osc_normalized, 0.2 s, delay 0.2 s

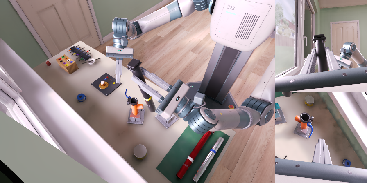R 693 -322 211, 50 23 -83, 72 -65 25, 0. L 734 -123 407, 12 -93 34, -99 -7 13, 31. Camera 994 148 786, -42 -46 -78, -67 74 -8

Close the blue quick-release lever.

[0.015, 0.007, -0.042, 0.000, 0.000, 0.000, 1.00, -0.028, -0.129, -0.008, -0.022, -0.027, -0.033, 1.00]
